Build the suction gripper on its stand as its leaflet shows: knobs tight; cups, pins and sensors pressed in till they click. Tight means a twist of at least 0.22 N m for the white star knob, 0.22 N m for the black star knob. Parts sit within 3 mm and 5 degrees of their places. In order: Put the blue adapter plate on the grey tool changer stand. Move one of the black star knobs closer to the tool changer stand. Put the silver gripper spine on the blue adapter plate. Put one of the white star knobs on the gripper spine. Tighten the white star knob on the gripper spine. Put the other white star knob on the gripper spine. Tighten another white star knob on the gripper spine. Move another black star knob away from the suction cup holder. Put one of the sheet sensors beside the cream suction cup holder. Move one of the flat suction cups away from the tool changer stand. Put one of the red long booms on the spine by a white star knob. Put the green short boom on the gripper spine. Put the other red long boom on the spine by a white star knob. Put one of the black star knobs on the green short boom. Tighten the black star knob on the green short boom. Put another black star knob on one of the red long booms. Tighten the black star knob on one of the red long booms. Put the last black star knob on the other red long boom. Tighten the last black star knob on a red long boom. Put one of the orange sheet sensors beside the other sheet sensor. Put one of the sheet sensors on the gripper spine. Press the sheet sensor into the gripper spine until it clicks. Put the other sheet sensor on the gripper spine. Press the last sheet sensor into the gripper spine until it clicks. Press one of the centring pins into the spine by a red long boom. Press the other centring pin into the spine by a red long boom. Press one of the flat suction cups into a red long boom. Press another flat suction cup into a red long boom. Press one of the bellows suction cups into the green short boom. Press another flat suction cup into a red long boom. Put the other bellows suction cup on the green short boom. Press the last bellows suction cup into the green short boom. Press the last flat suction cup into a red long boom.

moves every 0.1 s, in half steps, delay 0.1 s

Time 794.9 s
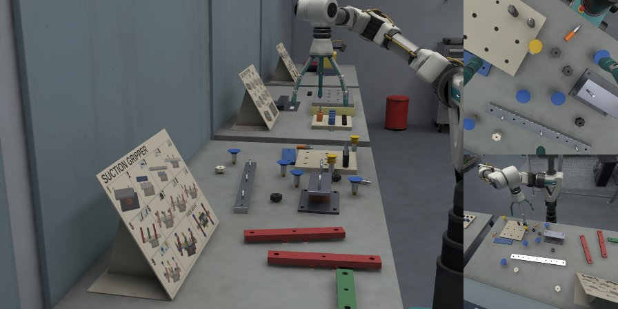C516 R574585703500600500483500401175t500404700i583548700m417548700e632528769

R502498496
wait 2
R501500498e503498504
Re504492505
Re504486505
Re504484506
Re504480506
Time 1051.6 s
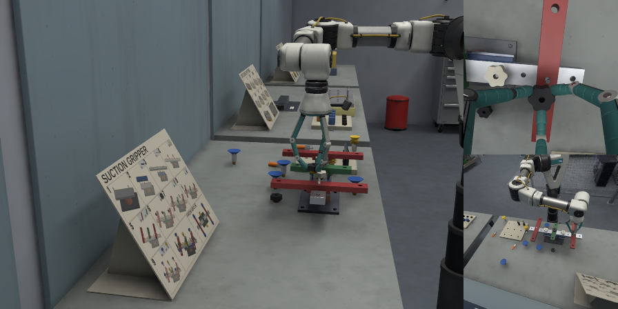C516 R556614608500600495442496419026t500482697i517511698m483511698e574532698

R503498499
hold
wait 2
R503500499
hold
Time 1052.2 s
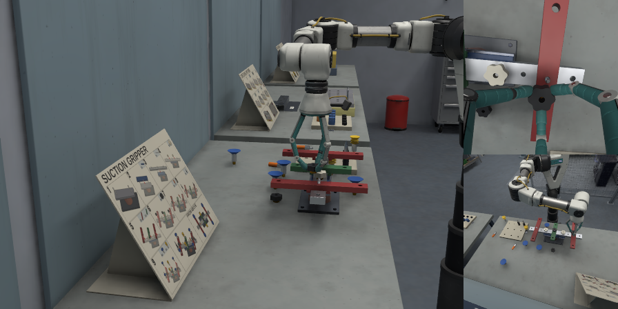C516 R556614608500600495442496418026t500482697i517511698m483511698e574532698

hold
Rt500539483
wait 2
R512500490502500501500
R521502481
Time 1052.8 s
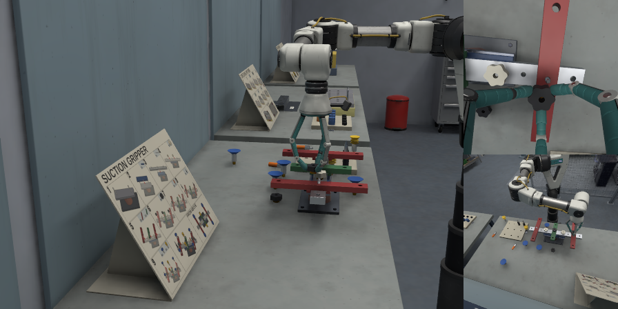C516 R556615608500600495442496418026t500482697i517511698m483511698e574533698

R525504477504500502500
R523504480
R515504488
R510506494
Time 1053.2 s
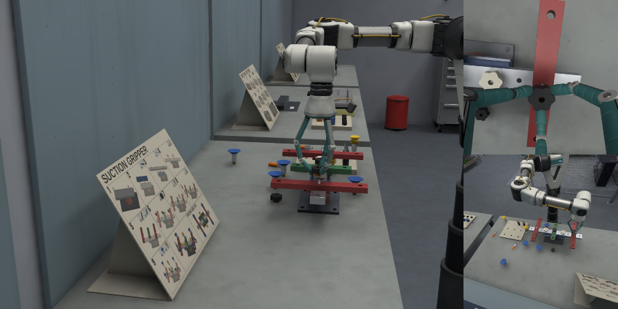C516 R559615605499600497442497418026t500482697i517511698m483511698e574533695

R505508498
R503510499
R503510499
R503510499
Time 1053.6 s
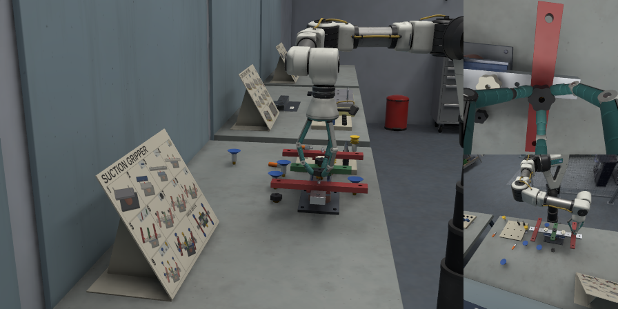C516 R560617605499600497442497418026t500482697i517511698m483511698e574533694

hold
hold
hold
hold
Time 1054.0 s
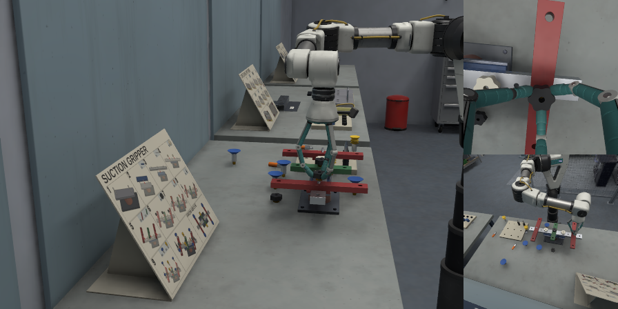C516 R560619605499600497442497418026t500482697i517511698m483511698e574534694

R502504496503498499500
R500508496506506496500
R500508496506544496500
R500504496504588497500
R502500496502620501500
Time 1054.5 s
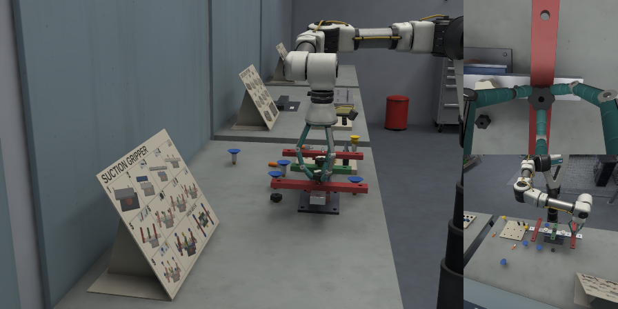C516 R559620604500600500433500426026t500481697i517510698m484510698e574535692

R503500499500632500500
R503500499500636500500
R503500499500638500500e500496500
R503500499500638500500
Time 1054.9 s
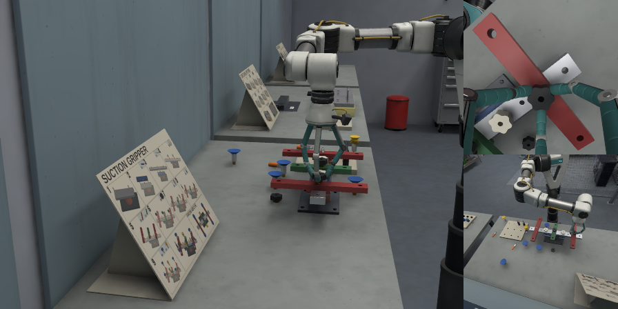C516 R559620604500600499400500492026t500481697i517509698m484510698e574535692

R503500499500638500500
R503500499500638500500
R503500499500638500500
R503500499502640501500
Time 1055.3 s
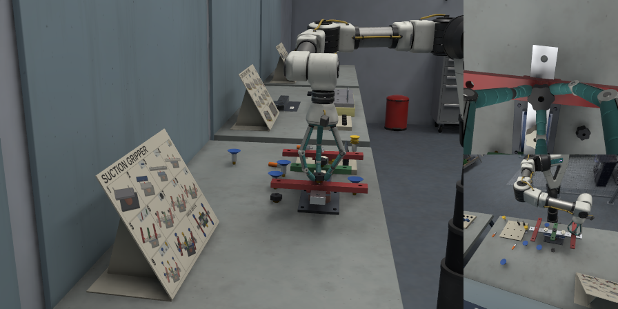C516 R559620604499600499424500565026t500481697i517509698m484510698e574534692

R503500499502640501500
R503500499500638500500i444469463e499494493
R503500499499638502500
R503500499499638502500
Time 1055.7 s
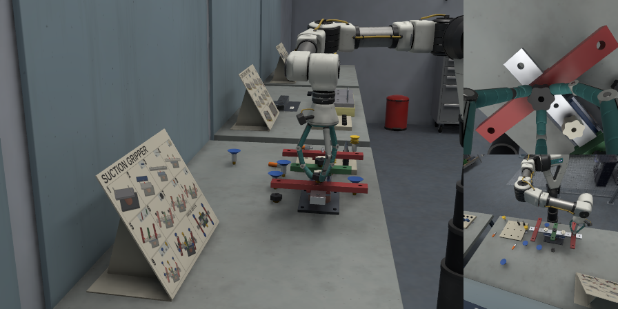C516 R559620604499600500494500600026t500481697i517509698m484510698e574534691

R503500499500638500500
R503500499500638500500
R503500499500640500500
R503500499499640502500
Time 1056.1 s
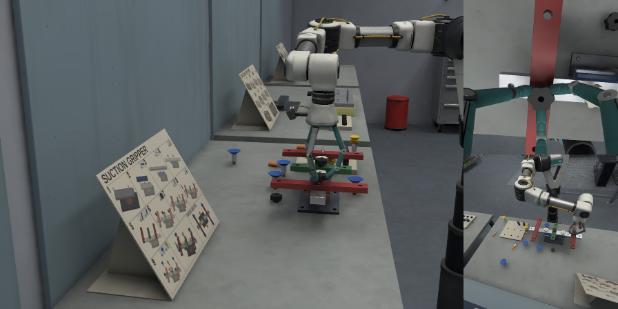C516 R559620604499600501567500574026t500481697i517509698m484510698e574533690

R503500499499638502500
R503500499501638503500
R503500499500638500500
R503500499500638500500e500494500
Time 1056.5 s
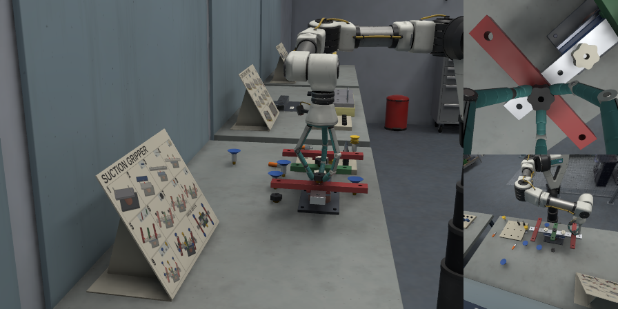C516 R559620604500600501600500504026t500481697i517509698m484510698e574533690

R503500499500638500500i444470462m553467464
R503498499502638501500
R504498497502638501500
R504498497501638503500
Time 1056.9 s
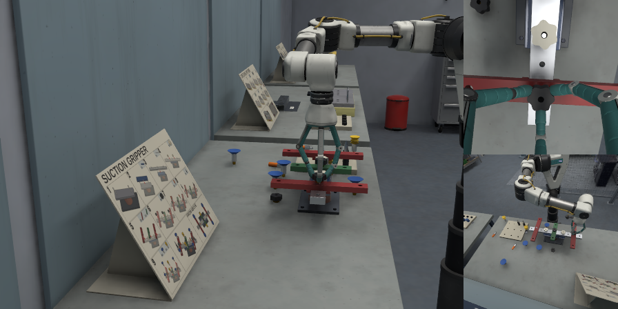C516 R559620604501600501573500431026t500481697i516510698m483510698e574532690

R503498499501632503500
R503498499499596502500
hold
hold
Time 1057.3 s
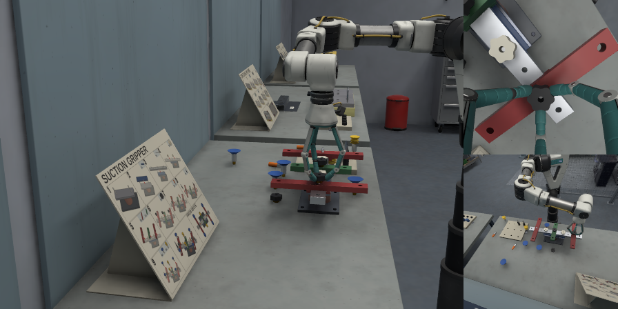C516 R559620604501600500514500401026t500481697i516510698m483510698e574531690

hold
hold
R501498498503500499500
hold
Ri445468463
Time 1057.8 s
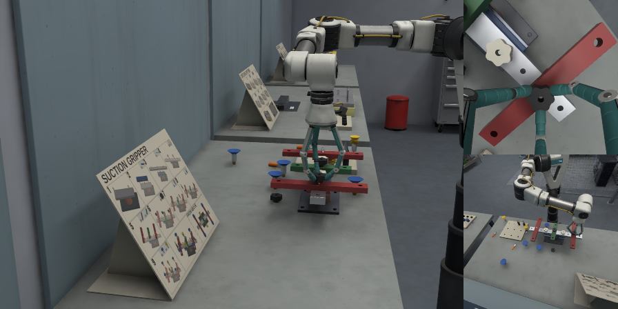C516 R559620604501600500510500400026t500481697i516510698m483510698e574531691

hold
R503500499t500521493i469482486m530482486
Rt500501500i499500500m500500501
R503500499500498500500t500499500i500501500m499500500
R503500499t500499500i501501500m499501500
R504500497500474500500t500499500i501501500m499500500
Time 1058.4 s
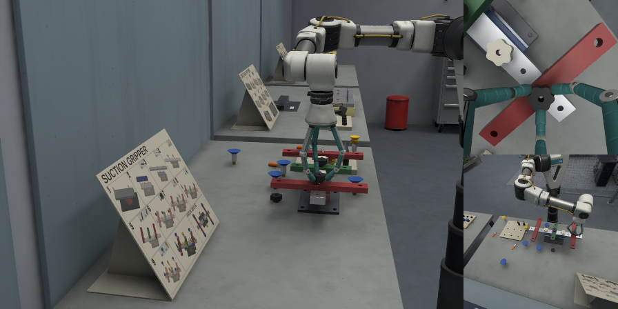C516 R559620605501600501510501401030t500479698i518511698m481511699e574531690

R504498497500432500500t500498500i501501500m499501500
R504498497500392500500t500497500i502501500m498501500
R504496497500370500500t500498499
R503496499500360500500
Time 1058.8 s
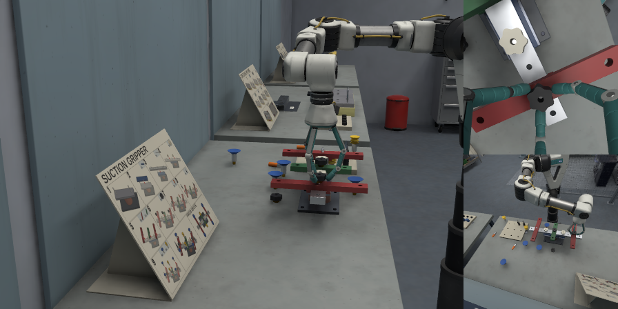C516 R559620604501600501548500412036t500476698i520513699m479512699e574532690

R503496499500358500500
R503498499500356500500t500500501i501500500m500501500
R503498499500356500500t500499501i502501500m499501500e500498500
R503498499500356500500t500497502i503501501m498502501
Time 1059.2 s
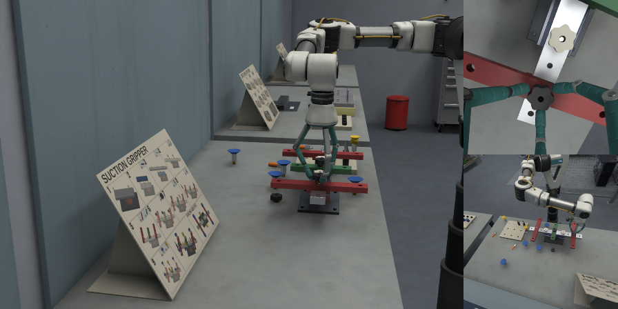C516 R559620604500600501597500475037t500476698i521513699m478512699e574533690

R504498497500356500500
R504498497500356500500t500497501m498501501
R503498499500356500500i501500500
R503496499500356500500
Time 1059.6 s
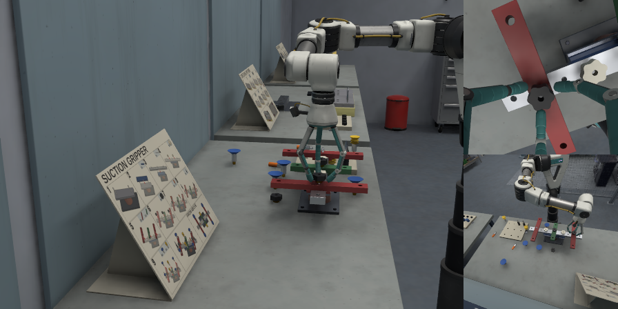C516 R559620604499600501584500555043t500472699i524514700m476514700e574532690

R503496499500356500500
R503496499500356500500
R503498499500358500500
R503498499500358500500
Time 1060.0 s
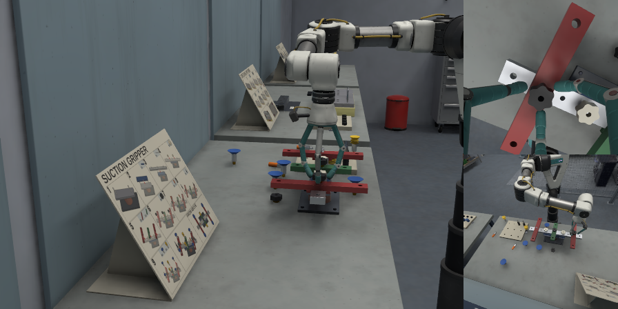C516 R559620604499600500516500599044t500472699i525514699m476514700e574533691

R503498499500356500500
R503496499500356500500
R503496499500356500500
R503496499501356498500
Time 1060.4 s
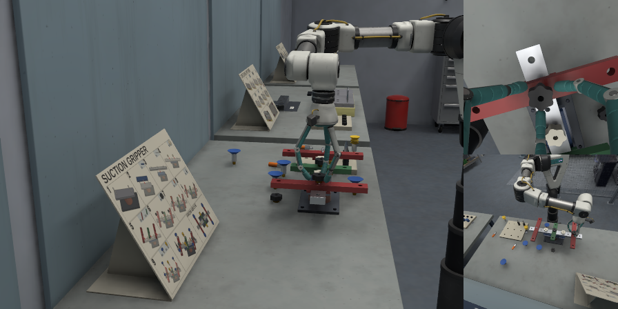C516 R559620604499600500439500579044t500472699i525514699m476514700e574534692

R503498499501356498500
R502498496500356500500e499500497
R501498498500356500500
R503496499500356500500
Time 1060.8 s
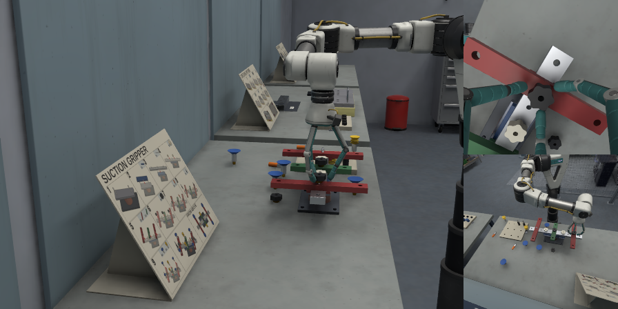C516 R559620604500600499400500508044t500472699i525514699m476514700e574535692

R503496499500356500500
R503496499500382500500
R503498499500426500500
R504498497500466500500
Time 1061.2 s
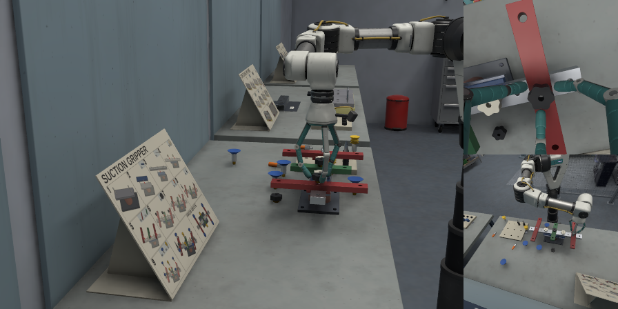C516 R559620604500600499422500437044t500472699i525514699m476514700e574535692

R504498497
hold
hold
Rt500502500i498499500m503498500
R503498499500510500500t500507500i493496500m508496500
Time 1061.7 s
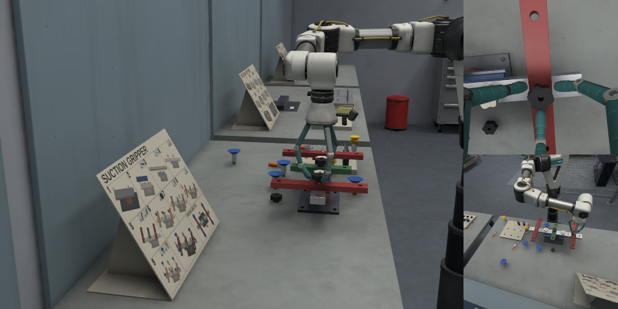C516 R559620604500600499428500430044t500472699i525514699m476514700e574535692

R503498499500548500500t500501500i498499500m502499500
R503498499500590500500t500507498i491495497m509495497
R503498499502622501500t500514496i482490494m518489493
R503498499502638501500t500524493i472484489m529483488e501494503
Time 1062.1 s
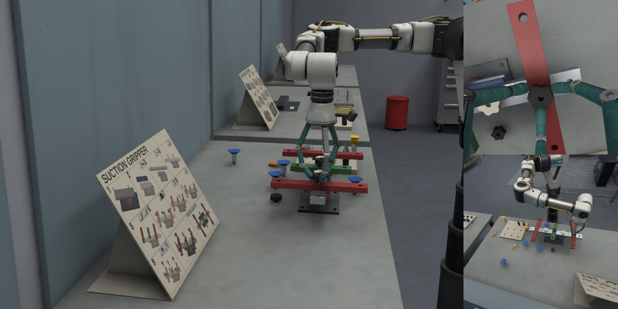C516 R559620604500600499415500448033t500476699i520511699m481512699e574535692

R503498499500642500500t500521493i471485488m528482488
R503498499499644502500
R503498499499644502500
R503498499500644500500
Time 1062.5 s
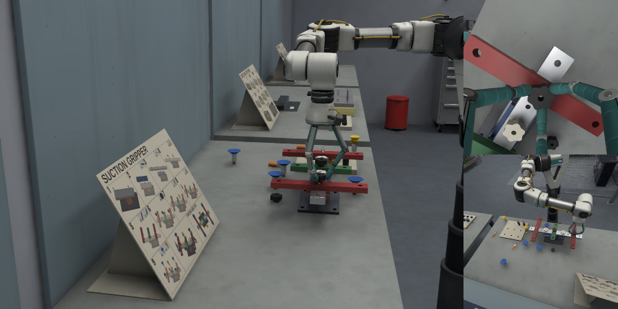C516 R559620604500600499403500525027t500480698i518509698m484511698e574534692

R504498497500646500500m526482488e500494500
R503498499502646501500
R503498499501644503500
R503498499501644503500
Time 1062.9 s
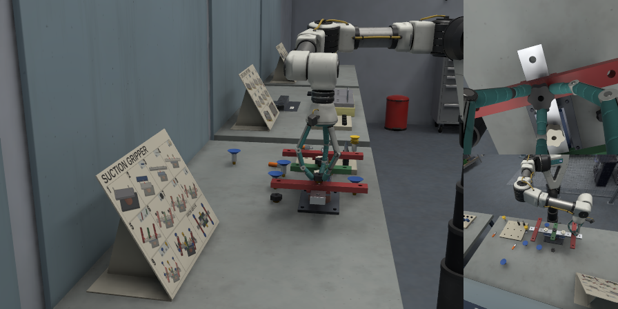C516 R559620604499600500453500588027t500480698i518509698m484511698e574533691

R503498499499644502500i471487488
R503498499500646500500
R503498499500646500500
R503498499500644500500
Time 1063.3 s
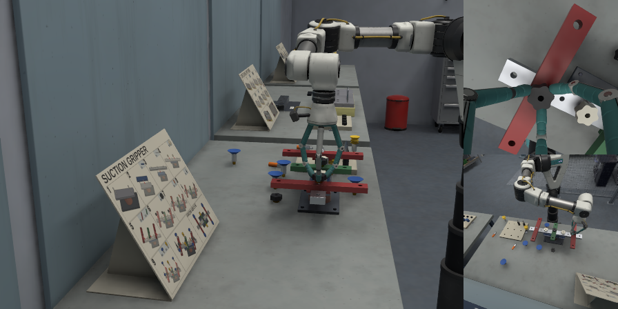C516 R559620604499600500534500594027t500480698i518509698m483511698e574533691

R503498499502644501500
R503498499502644501500e501492498
R503498499502644501500
R503498499501644503500
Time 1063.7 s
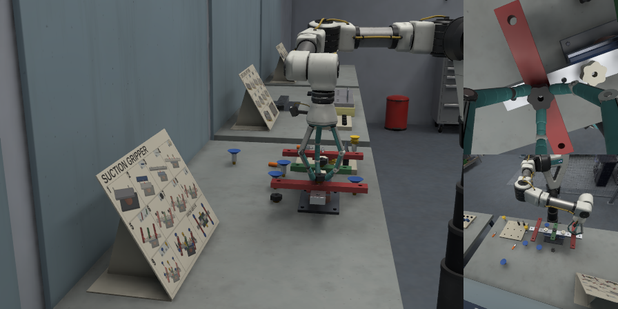C516 R559620604500600501592500539027t500480698i517509698m483511698e574533690

R503498499499646502500
R503498499499646502500
R503498499500646500500
R503498499500644500500
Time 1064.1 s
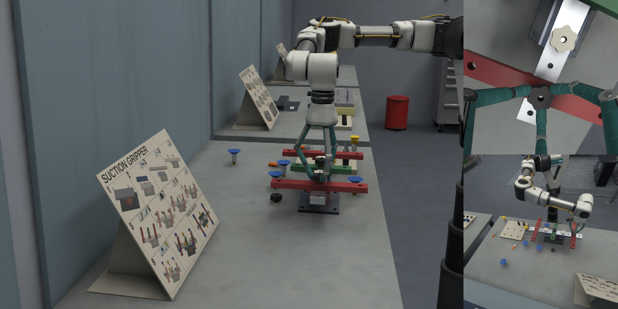C516 R559620604500600501591500458027t500480698i517510698m483511698e574532690

R503498499500644500500
R503498499502636501500
R503498499502598501500
R503498499500554500500e499492497
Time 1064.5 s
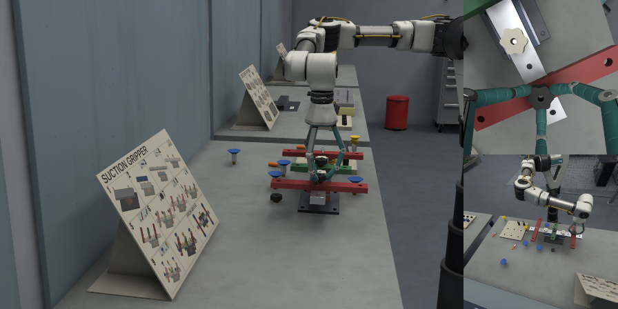C516 R559620604501600501531500405027t500480698i517510698m483511698e574532691

hold
hold
hold
hold
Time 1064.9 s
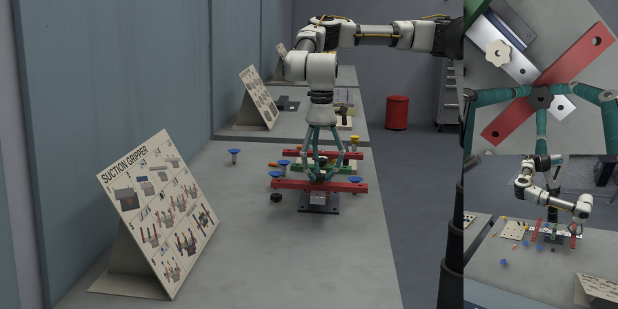C516 R559620604501600500508500400027t500480698i517510698m483511698e574530690

Rt500510497i485493495m514491495
R503496499500498500500t500501500i500500501m500500501
Rt500499500i501500500m499500500
R503498499502492501500t500498500i501501500m499501500
R504498497502454501500i501501499m499501499
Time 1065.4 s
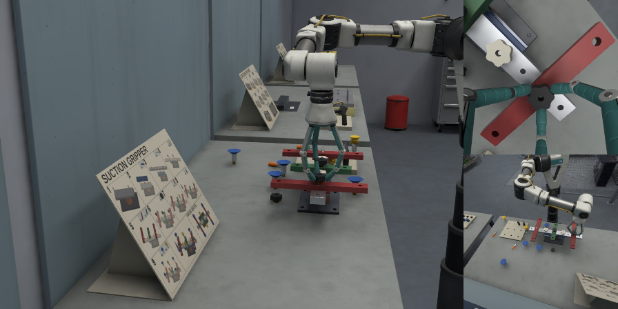C516 R559620605501600500508500400031t500478698i519511699m481512699e574530691

R504498497500412500500t500498500i502501500m498501500
R504498497500378500500t500498500i502501500m498501500
R503498499500364500500i502501500m498501500
R503498499500358500500t500499500i502501500m498501500
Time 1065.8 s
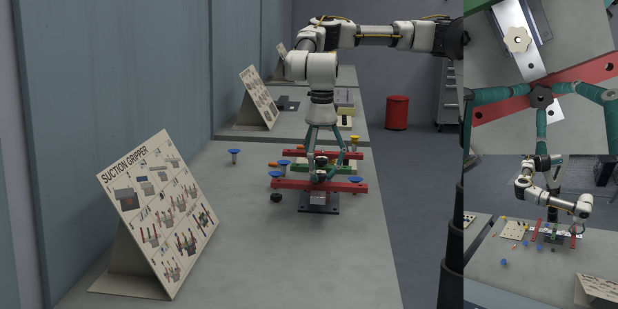C516 R559620604501600501554500416036t500476698i521512699m479513699e574531690

R504498497500356500500m499501500
R504498497500356500500
R503498499500356500500t500498501i501501500m499500500
R503498499501356498500t500497501i502501500m498500500
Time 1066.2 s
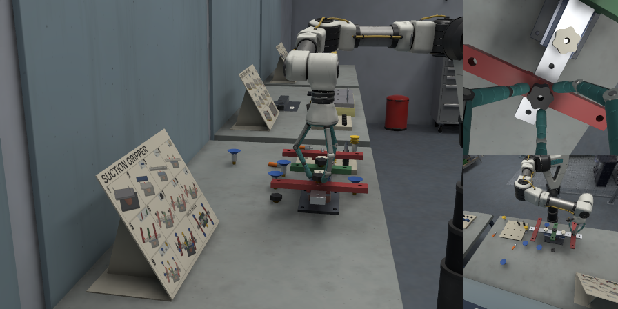C516 R559620604500600501599500483039t500475698i522513699m477514699e574532690

R503498499501356498500t500497501i502501501
R501498498500356500500
R504498497500356500500e500498500
R503498499500356500500
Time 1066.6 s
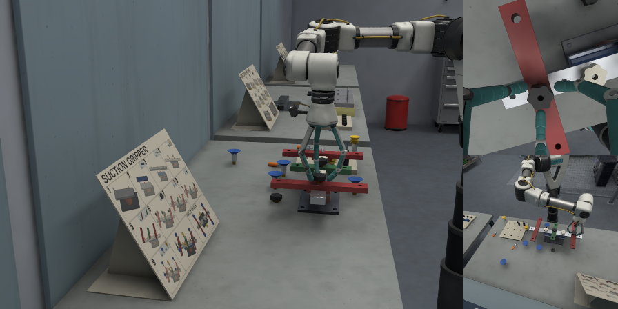C516 R559620604500600501579500561043t500472699i525514699m476514699e574533690

R503498499500356500500
R503498499500356500500
R503498499500356500500
R503498499500356500500
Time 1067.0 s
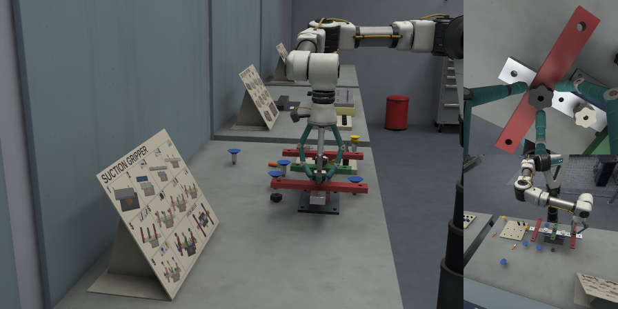C516 R559620604499600501508499600043t500472699i525514700m476514699e574533691

R503498499500356500500
R503498499501358498500
R503498499501358498500
R503498499501356498500
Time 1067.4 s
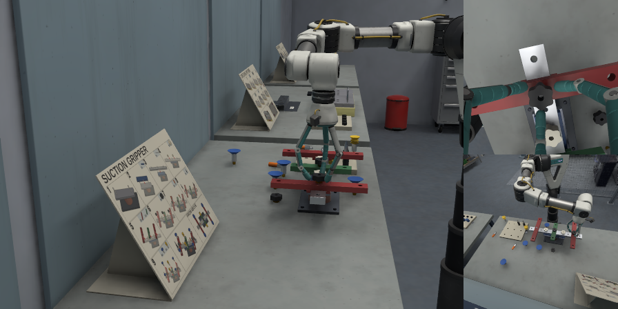C516 R559620605499600500432499574043t500472699i525514700m476514699e574534691

R501498498498356499500
R501498498498356499500
R501498498500356500500
R504498497500356500500e500498500
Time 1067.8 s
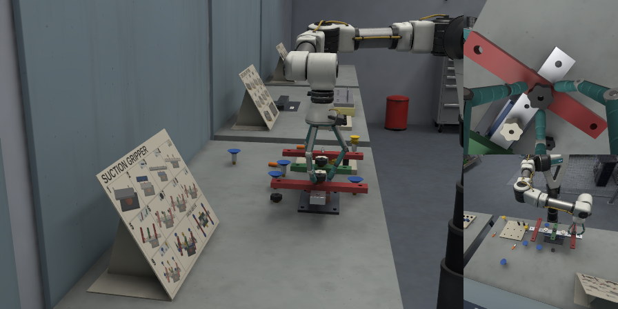C516 R559620604500600499400500500043t500472699i525514700m476514699e574535692

R504498497500364500500
R503498499500402500500
hold
hold
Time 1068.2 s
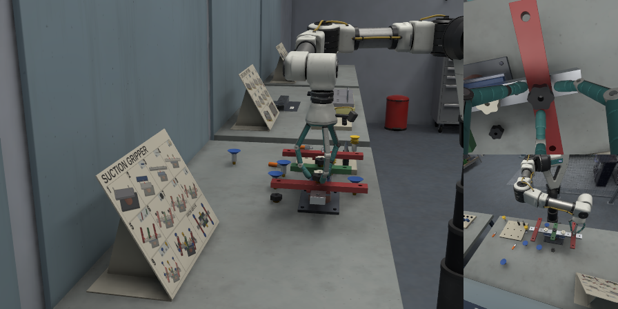C516 R559620604500600499424500435043t500472699i525514700m476514699e574535692

hold
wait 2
Rt500505500i495497500m504498500
R504498497500508500500t500510500i490495500m509495500
R504498497500546500500t500503500i495497499m504498500
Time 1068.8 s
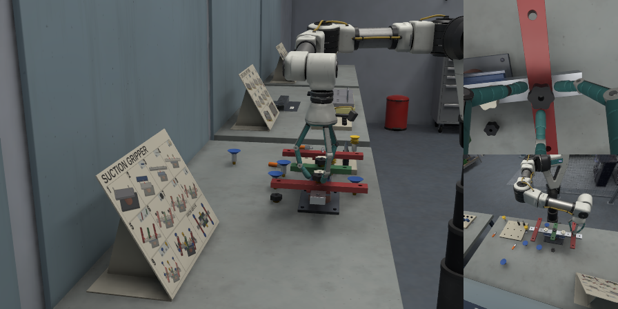C516 R559620604500600499426500432042t500473699i524514700m476514699e574535692

R504498497500590500500t500510497i486492495m514492496
R503498499502622501500t500516495i480489492m519488493
R503498499502636501500t500516495
R503496499500642500500m518487493
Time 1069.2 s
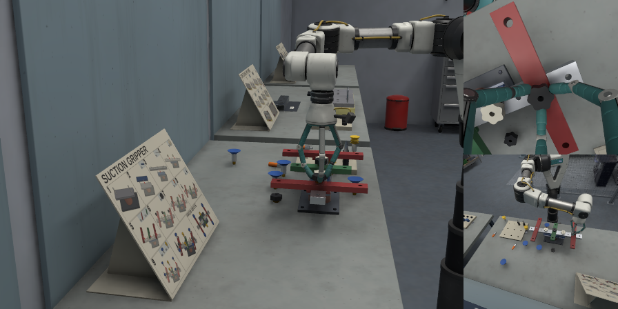C516 R559620604500600499406500466028t500479699i518509699m483511699e574535692

R503496499499644502500i479490492
R503496499499644502500t500515495m519486492e500494504
R503496499501644503500t500516495i478490492
R503496499502644501500m520485492
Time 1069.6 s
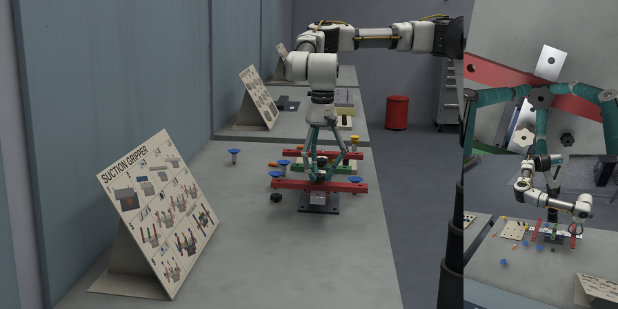C516 R559620604500600499411500546028t500480698i518509699m483511699e574534692

R503496499500644500500t500517494m520485491
R503498499499644502500i477489492m521484491
R503498499499644502500t500518494i477489491
R503496499501644503500i476488491m523484490e500496496
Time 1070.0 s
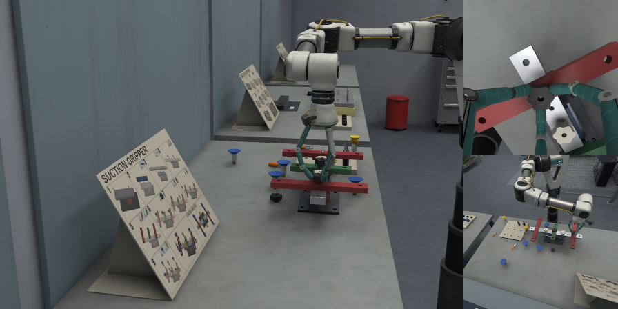C516 R559620604499600500473500596028t500480698i517510699m482511699e574534691

R503496499500644500500
R503496499500644500500t500519494
R503496499500644500500i475487490m524483489
R504496497501644503500m525483489e501494498
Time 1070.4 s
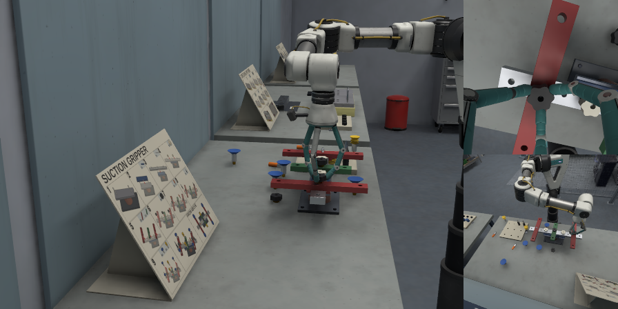C516 R559620604499600501553500585027t500480698i517510699m482510699e574533691

R504496497501644503500t500520493i474487489m526482488
R504496497501644503500t500521493i474486489
R503496499500644500500
R503496499500644500500
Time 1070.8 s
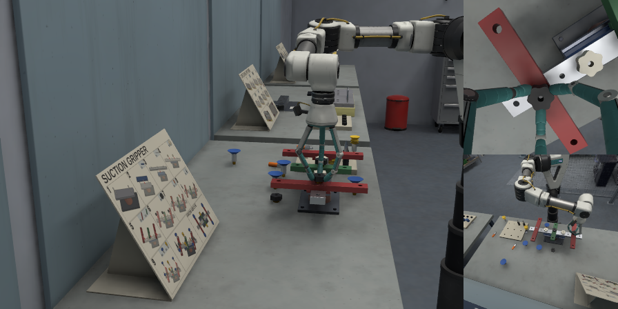C516 R559620604499600501598500518027t500480698i517510698m482510699e574532690

R503496499500644500500e500492500
R504496497501644503500
R504496497501644503500
R503496499500644500500
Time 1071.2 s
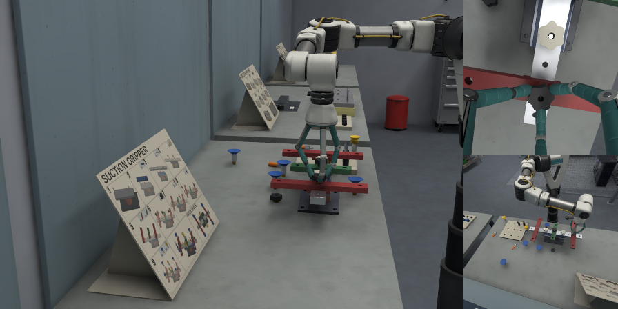C516 R559620605500600501580500440027t500480698i517510698m482510699e574532690

R501496498500638500500
R501496498500598500500
R503496499500554500500
hold
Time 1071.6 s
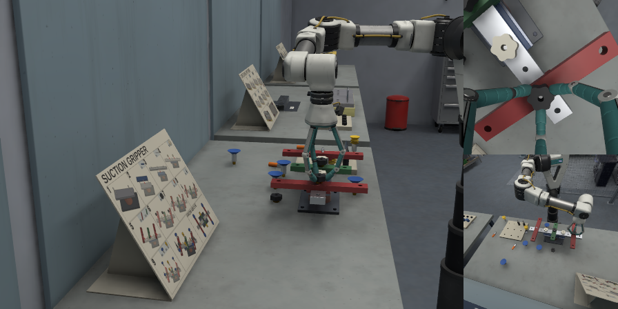C516 R559620604501600501516500401027t500480698i517510698m482510699e574531690

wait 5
R501494498m526481488
hold
hold
Rt500515495i480490493m520485492
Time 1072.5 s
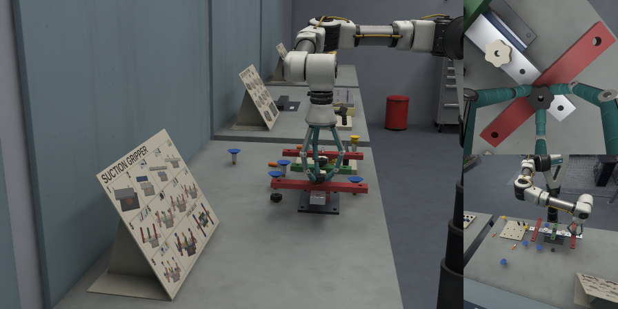C516 R559620604501600500508500400027t500480698i517510698m482510699e574531691

R503494499502498501500t500505499i493497498m507495498
Rt500499500i501500500m499500500
R503496499502492501500t500499500i501500500m499501500
R503496499500456500500t500498500i501501500m499501500
R504498497500412500500t500498500i501501500m498501500
